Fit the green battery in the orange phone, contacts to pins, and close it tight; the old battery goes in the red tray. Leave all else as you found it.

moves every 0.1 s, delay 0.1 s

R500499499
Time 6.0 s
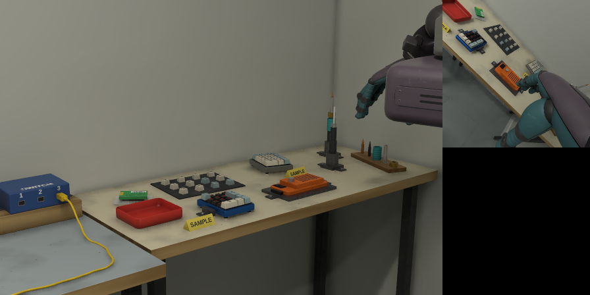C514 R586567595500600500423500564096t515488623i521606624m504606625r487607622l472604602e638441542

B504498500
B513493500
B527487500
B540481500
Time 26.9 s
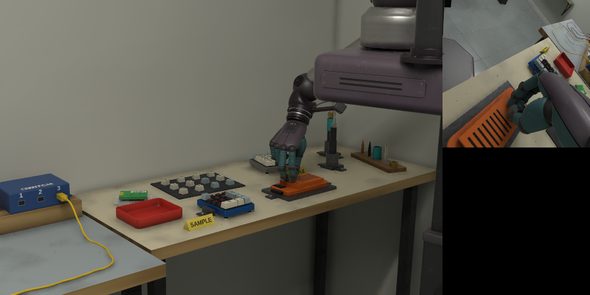C514 R541612632500600501458501409006t515537623i523557625m505558625r490543556l478542551e608511616

R497499499499429499500e445500512
R497499499499439499500t501515494i499493497m500492496
R498498499499459499500t500505498i500498499m500497499
R498498499500477500500t500499500i500501500m500501500
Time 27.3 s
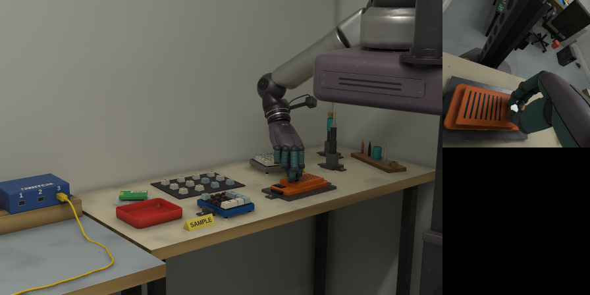C514 R540612632500600501543500410006t515536623i524557624m505558624r490543556l478542551e587510621

Rt500497500i500503500m500504500
Rt500495500i500505500m500506500
R499499499500500500500t499492500i500509500m501509500r500498503l501498503
R500499499i499508501m501506501r500499503l500499503
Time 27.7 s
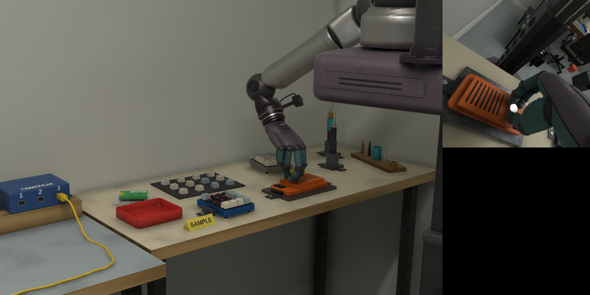C514 R540611632500600500554500416013t516533623i524560625m505562624r490543556l478542551e586509621

Rt500496501i499505501m501503501r500498506l501498505
Rr500499503l500499503
R501499499500509500500r500500502
R501499499500525500500i500499500r500500502l500500502
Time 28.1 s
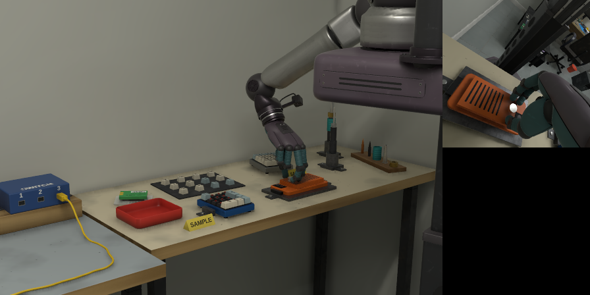C514 R540611632500600500554500416026t515527624i523568626m506568625r490541562l478540556e586509622

R501499499500544500500e530510494
R501499499500561500500r500500502
R501499499500571500500r500500502l501500502e559511484
R502499499500577501500
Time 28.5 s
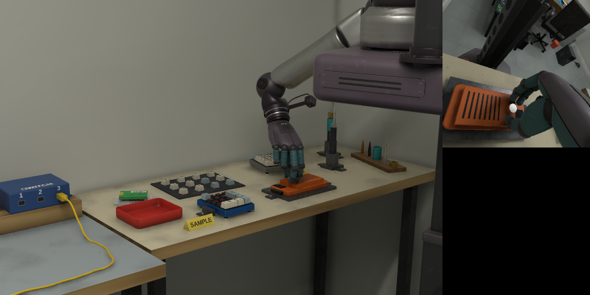C514 R540611632500600500519500402026t515527624i523567626m506568625r490541564l478540558e593511620

R501498499500579501500
R501498498500580501500r500499501e572497468
R501498498500580501500
R501499498500580501500
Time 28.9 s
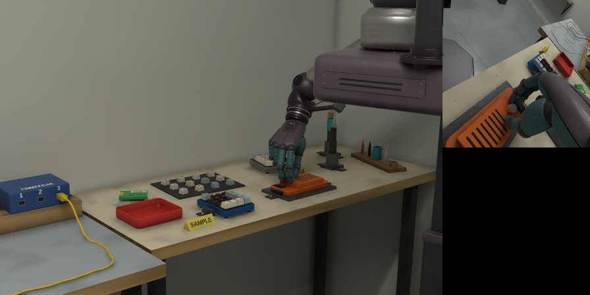C514 R541611632501600501439501421026t515527624i523567626m506568625r490541565l479539559e614512613

R500498498500576501500
R499499497500570501500
R499499496500565501500
R498499495500562502500
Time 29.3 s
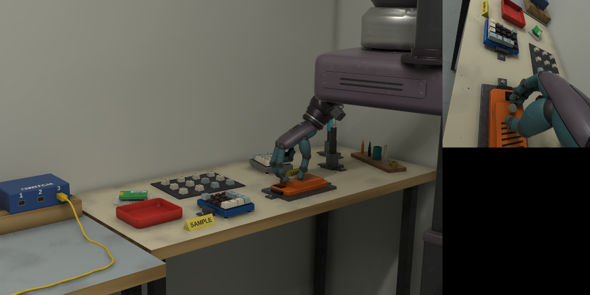C514 R541611632502600500400502492026t515527624i523567626m506568625r490540566l479539559e627503607

R500498498501562501500m501500500e408429534
R501497501502564500500
R503497503502569499500
R505498502502573498500e418488515
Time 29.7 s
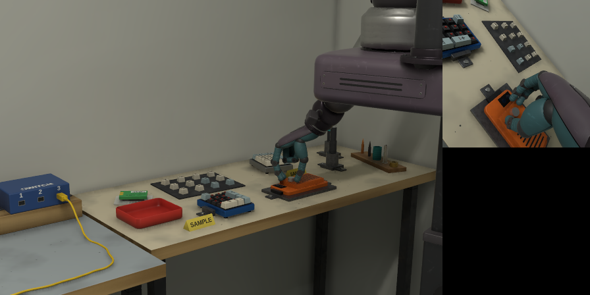C514 R539611631498600498418500557026t515527624i523567626m507568625r490540566l479539559e604481616

R505499500501576497500e431503510
R504500498500577497500e441512507
R503501497500578497500e454518506
R501501496500579498500
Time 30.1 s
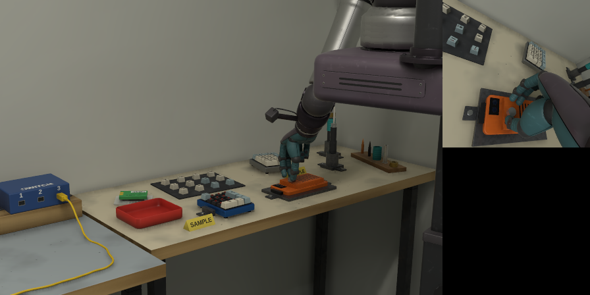C514 R540611633498600500485500599026t515527624i523567626m507568625r490540566l479539559e581480620

R500501495499580498500e474528504
R498500495499580499500e486531504
R498500495498579500500
R497500496498579500500
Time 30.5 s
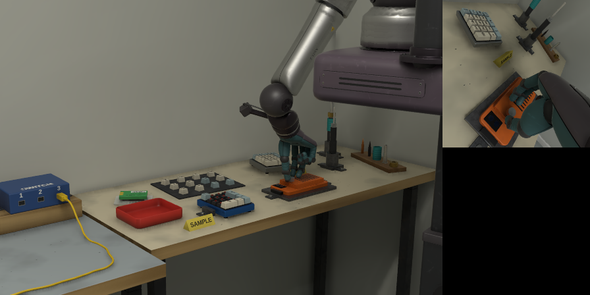C514 R540611633500600502566499575026t515527624i523567626m507568625r490540566l479539559e572487622

R497501497499579501500
R497501498499580500500e512536501
R498500499499579501500
R499500499499579501500
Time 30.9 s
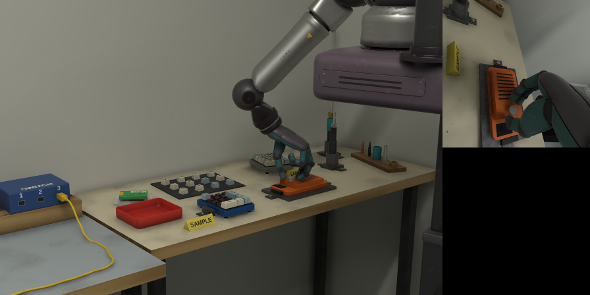C514 R540611632500600501599500487026t515527624i523567626m507568625r490540566l479539559e575500623

R501499500499579501500
R501499500499577500500
R501499500500570500500
R501500500500558500500t500505500i500494500m500495500
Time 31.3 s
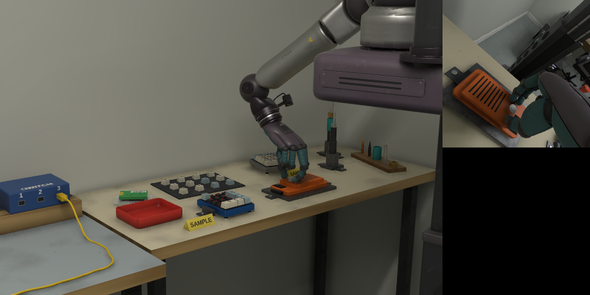C514 R540611632500600500563500422026t515527624i523567626m507568625r490540566l479539559e582506622

R501500500500537500500
R500501499t500505500i500494500m500495500
R500501499500507501500t500505500i500494500m500495500
Rt500504500m500495500
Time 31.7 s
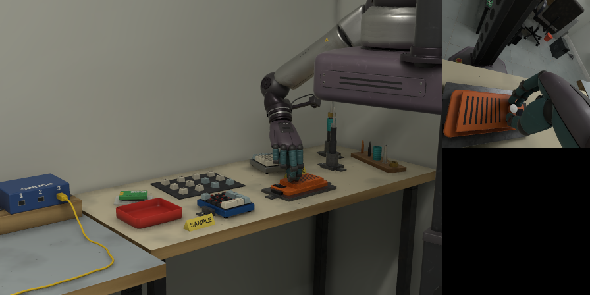C514 R540611632500600500516500401015t515532624i523561626m507562625r490540566l479539559e592509621

Rt500504500i500499500m500495500
Rt500505498i500496498m499497498
Rt501513496i499492497m499494497r500500497l500500498
Rt501514495i499491497m499494496l501500497
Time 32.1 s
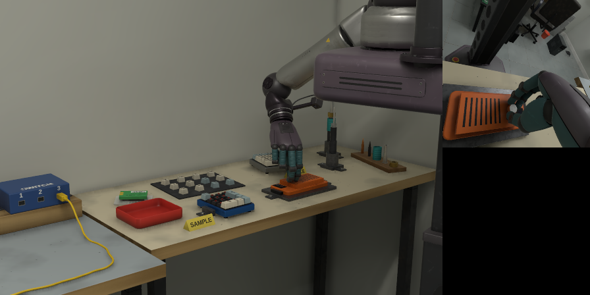C514 R540612632500600500515500401009t515535624i524559626m506560626r490540566l479539559e592509621

Rt501514495i498491497m500493497r500500497
R500499499500495500500t502514495r500500497l501501498
R500499499500480500500t502515495i498490497m500493497l501500498
R500499499500462500500r500500497l500500498
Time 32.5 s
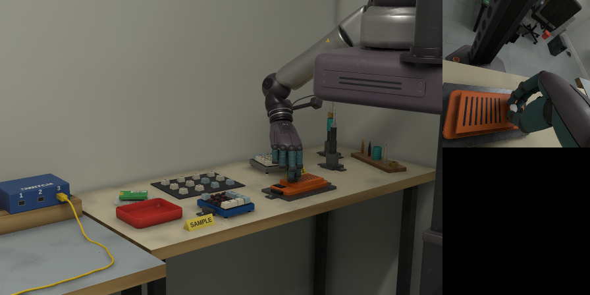C514 R540612632500600500517500402007t515536624i524558625m506559625r490540562l479540556e592509621

R499499499501443500500r500500497l500500498
R499500499501431500500
R499499499500425500500t502514496i498491497r500501497l500501498e464480503
R500499499500422499500t502515494l500501498
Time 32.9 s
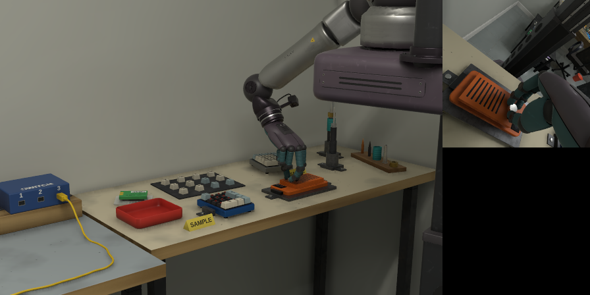C514 R540612632499600500570501429007t515536624i525557626m506559625r490540559l479540554e582506622

R500500499500421499500t502516494i497490496l500501498
R500500499501420499500t502517494m499492497r500501499
R500499499500421500500t502517494l500501499e487470499
R501499498500421500500t503518493i498490496m500492497r500502499
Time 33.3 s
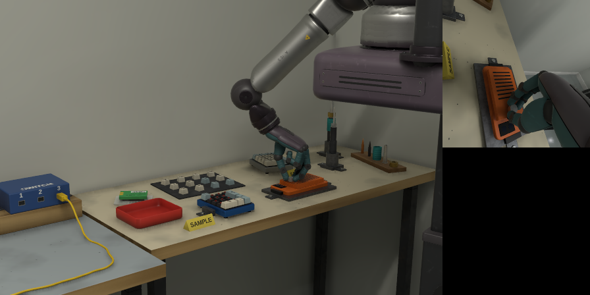C514 R540612632500600500598500518007t515536624i524557625m505558625r490541557l478541551e572495623

R501499498500421500500
R501499498500421500500e504469497
R501499499500421500500
R501499499500421500500e520475496
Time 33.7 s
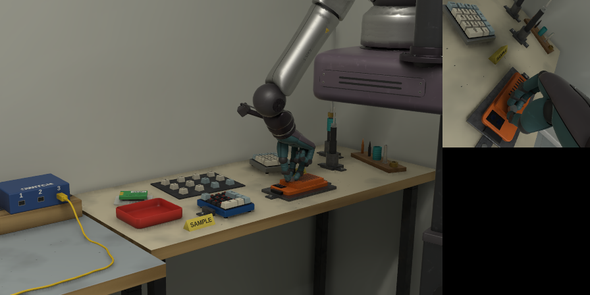C514 R540612632500600500550500587007t515535624i524556625m506557625r490543556l478542551e572486622

R501499499500421500500
R501499499500421501500m500494497e542481495
R501499499500422501500
R501500498500424501500e575498490
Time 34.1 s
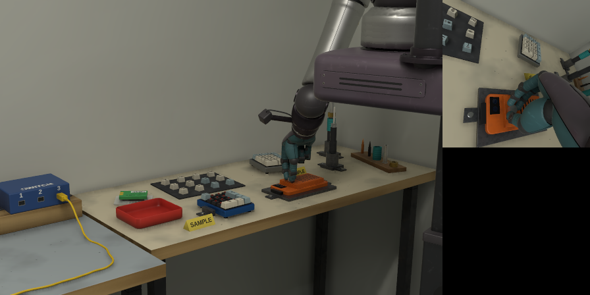C514 R540612632500600499466501594007t516535624i524556625m506557625r490543556l478542551e583479620

R501500498500427501500t502520493e590512484
R500500498500430501500
R501500499501434501500
R502500500501438500500e595575461
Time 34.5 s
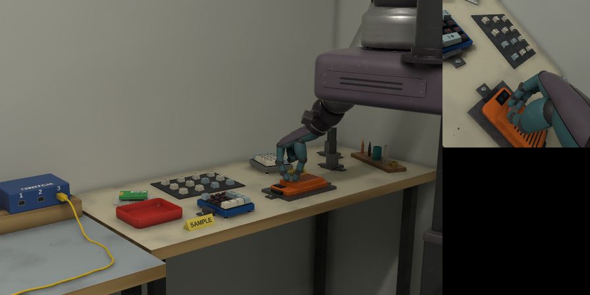C514 R540612631500600499413501550006t514535624i524554624m506558625r490543556l478542551e603481617

R503499502502439500500i499495498e567579466
R502499502501435501500
R501499502500429502500
R500500502498425502500
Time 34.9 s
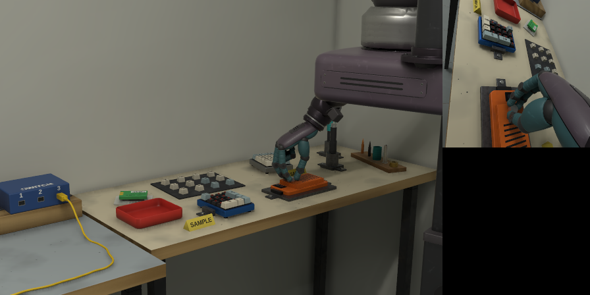C514 R541612632502600501402502482006t515536624i524555625m506559625r490543556l478542551e626502607

R499500502498422501500
R498500501498421501500e434515531
R498499500499421501500t502517493i497492497m499491496
R497499500499421500500
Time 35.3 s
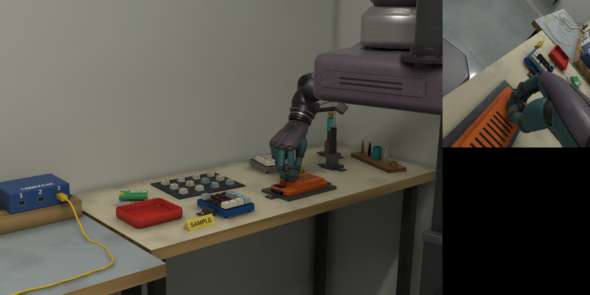C514 R541612632500600501449501414006t516537624i525556625m506559625r490543556l478542551e614512613

R497499500499423500500e432500520
R497499500499429499500e444499513
R498499499499439499500t501515494i499493497m500493497
R498499499500458499500t500505498i500497499m500498499
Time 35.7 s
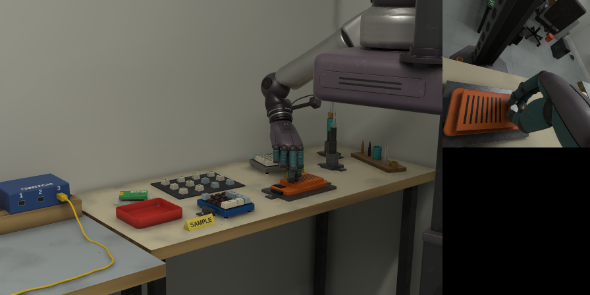C514 R540612632500600500536500407006t517537624i524556625m505558625r490543556l478542551e591512621

R498498499t500499500i500501500m500501500
R499498499500491500500t499497500i500503500m500503500
Rt499495500i500505500m500505500
Rt499491500i500510500m500509500r500500503l501498502
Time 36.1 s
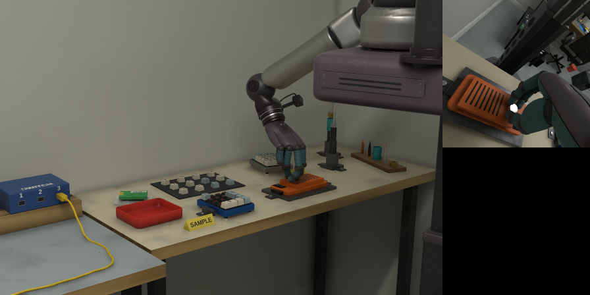C514 R540611632500600500554500416011t517534624i524559625m505561625r490543556l478542551e586511621

Rt499493500i499509500m501507500r500499504l500499503
Ri499505500m501503500r500498507l501498506
Rr500499504l500499503
R500499499500509500500r499500503l501498503
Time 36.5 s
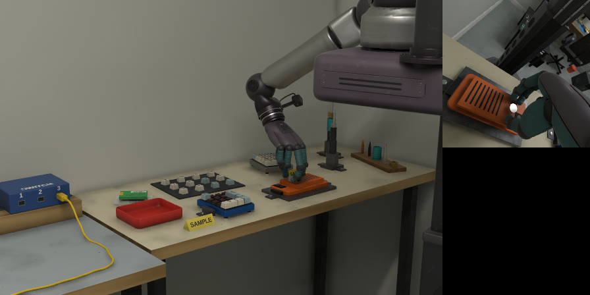C514 R540611632500600500554500416026t515527624i523568625m506568625r490541562l479540556e586510621

R501499499500524500500r500500502l501499503e516507497
R501499499500543500500r500500502
R502499499500559500500r500500502e545512489
R502499499500569500500l500501501
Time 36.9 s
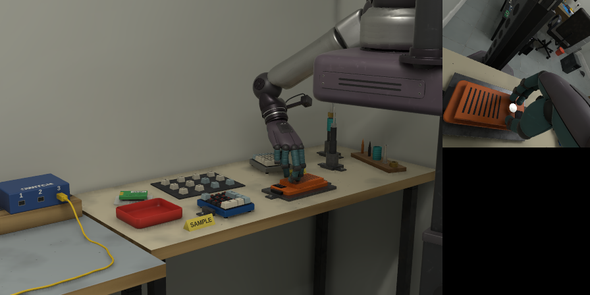C514 R540611632500600500529500404026t515526624i523568625m506567625r490541564l479539559e590512621

R502499499500574500500r500499501e564508479
R501499498500576500500r500499501
R501499498500577501500e569502469
R501498498500577501500
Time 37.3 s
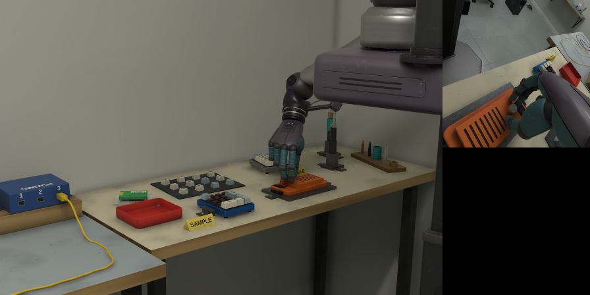C514 R540611632501600500452501413026t515526624i523568625m506567625r490540566l479539560e608514615

R501498498500577501500e558485468
R500498498500573501500
R500499497500567501500
R499499496501561501500
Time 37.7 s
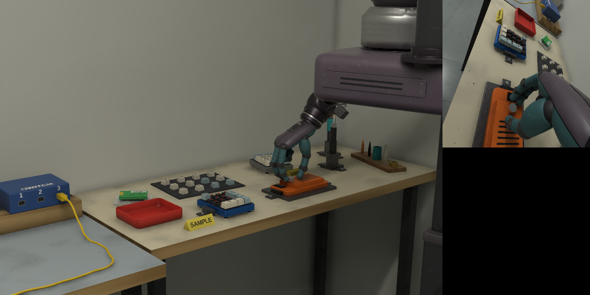C514 R541611632501600500403501476026t515526624i523568625m506567625r490540566l479539560e627510606

R499499495501557501500
R498498496501555501500
R500497500501555501500e399432534
R501496503502559500500
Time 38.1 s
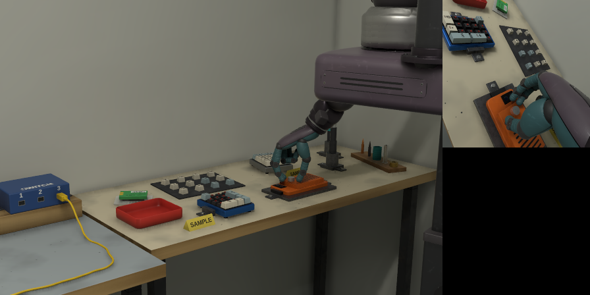C514 R539612630500600498407501538026t515526624i523568625m506567625r490540566l479539560e616488613

R503497505502564499500
R504498502502569498500e421492511
R504500501501573498500e431504507
R504500499501575498500e443511505
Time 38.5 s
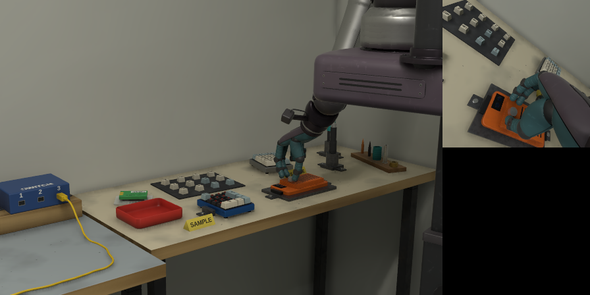C514 R539611632498600500454500589026t515526624i523568625m506567625r490540566l479539560e587477619

R502501497500576498500e454515504
R501501496499576498500
R499501495499576499500e475523503
R498501495499576499500e484527503
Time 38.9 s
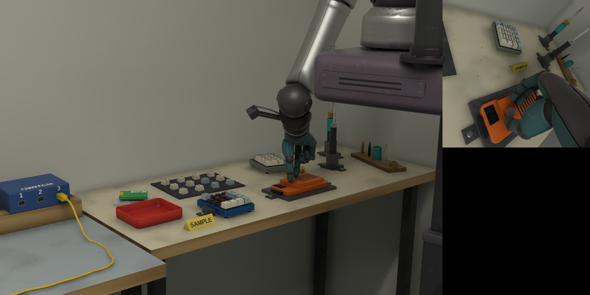C514 R540611633499600501544499590026t515526624i523568625m506567625r490540566l479539560e570482621

R497500496499577500500e495531504
R497500496499577500500
R497500497499577501500
R497501498499577501500
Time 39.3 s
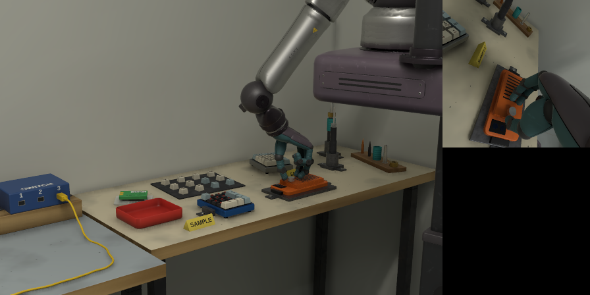C514 R540611632500600502596499527026t515526624i523568625m506567625r490540566l479539560e569491622

R498501499499577501500
R499500499499576501500
R500500499499576501500
R500499499499576501500e538525499
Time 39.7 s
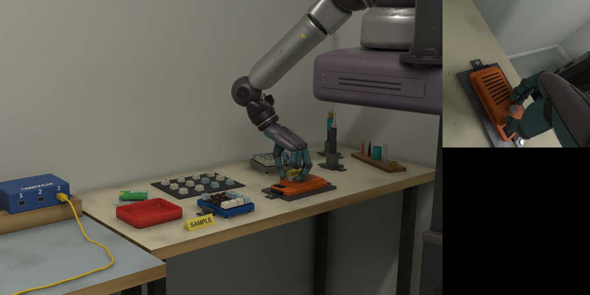C514 R540611632501600501589500455026t515526624i523568625m506567625r490540566l479539560e572498623

R500499500500576501500
R501499500500576501500
R502500500500576501500
R502500500500571501500
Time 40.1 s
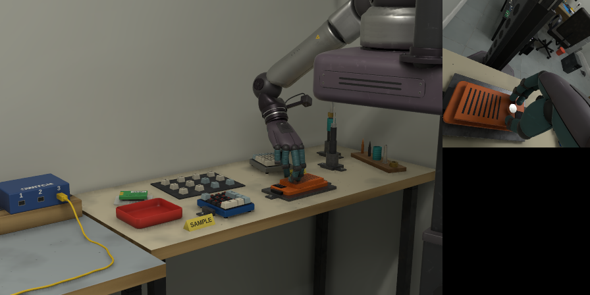C514 R540611632500600501526501404026t515526624i523568625m506567625r490540566l479539560e585505622

R501499499500564501500i500498500m500499500
R500500499500546500500t500503500i500496500m500496500
R500500499500527500500
R500501499i500496500m500496500
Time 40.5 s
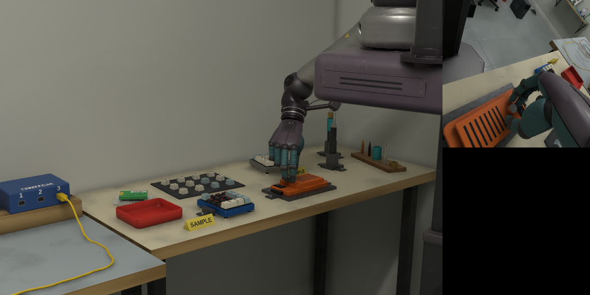C514 R540611632501600500462500408022t515528624i523565625m506565625r490540566l479539560e602506618

Rt500502500i500496500m500496500
Rt500502500i500496500m500496500
R500500498500500501500t500503500i500495500m500496500
Ri501500500m500496500
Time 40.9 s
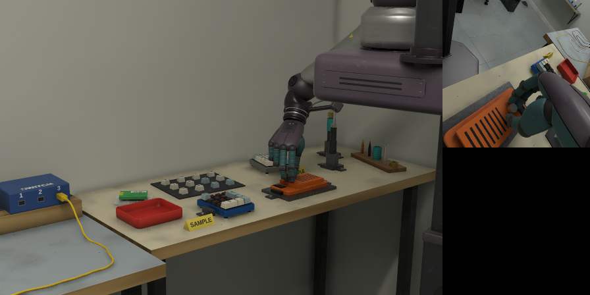C514 R540612632500600500456500410015t516531624i523560626m506560625r490540566l479539560e605507618

Rt499503501i500501500m500501500
R501499500t499500501m500501500
R501499500500491500500t500502499i499496499m500498499
R500499499500476500500t501509497i499491498m500493498r500500497l500500498
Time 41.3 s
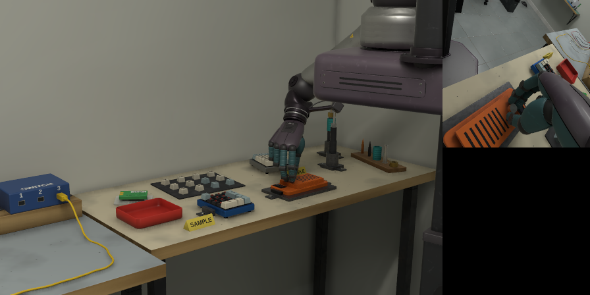C514 R540612632500600500458500409013t515533624i523561625m506560625r490540566l479539560e605507618

R499500499500457500500t502516494i499488497m499489496
R500500500501442500500t501514495i499490497r500500497l501500497
R500499500501431500500t501514495m499492497r500500497
R500499500501426499500t501516494i498491496r500500497l501501498
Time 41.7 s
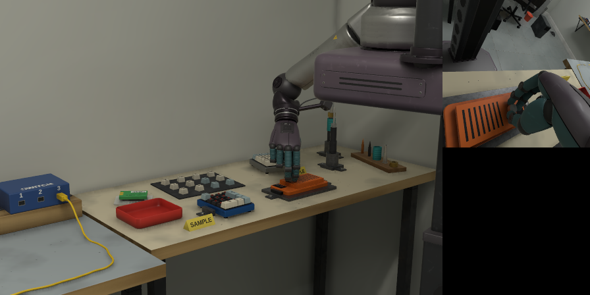C514 R540612632499600500501500400007t516535623i524558625m506557625r490540563l479539557e596507620

R499499499500424499500r500500497l500500498
R499499499500424499500m500492496r500500497l500500498
R500499499500423499500l500500498
R500499499500423499500i497490497r500501497l500501498
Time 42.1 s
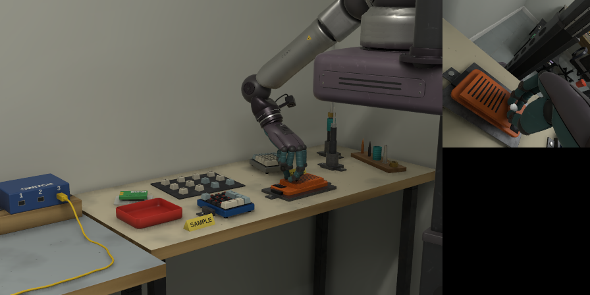C514 R540612632499600500574501433006t516536623i524558625m506557625r490540559l479540554e579503623

R500499499500423499500t500512496i498492497m500494497l500501498e476475499
R500499499500424500500t500514495i498491497m500493497l500501498
R500499499500424500500t501515495i498490497r499501499
R500499499500424500500l500501499
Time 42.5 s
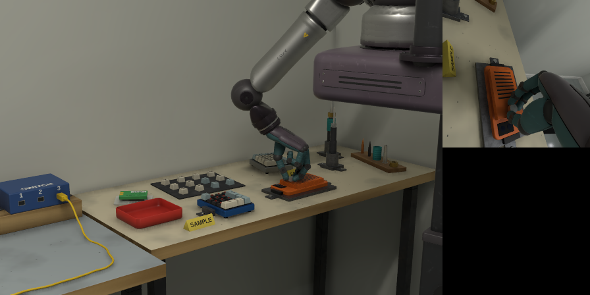C514 R540612632500600500598500521007t515535623i524557625m506557625r490541557l478541552e569493622

R500499499500424500500t501516494r500502499e495471496
R501499499500424500500
R501499499500424500500
R501499499500424500500e518476497
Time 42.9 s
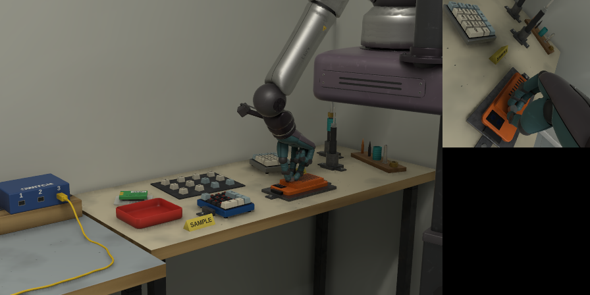C514 R540612632500600500558500581007t515534623i523556625m506556625r490543556l478542551e568486621

R501499499500424500500
R501499498500424501500
R501499498500425501500e552490496
R501499498500428501500
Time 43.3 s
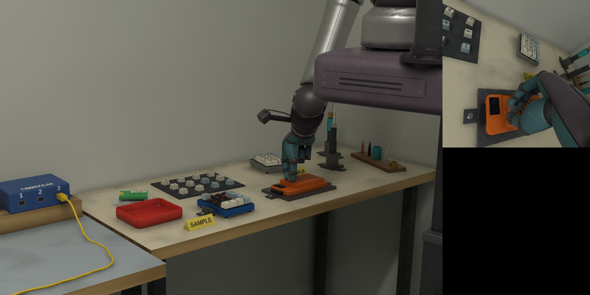C514 R540612632500600500479500598007t515534624i523556625m506556625r490543556l478542551e574479620

R501499498500432501500
R501500498500439501500
R501500497500445501500
R501501498501449500500e609561467
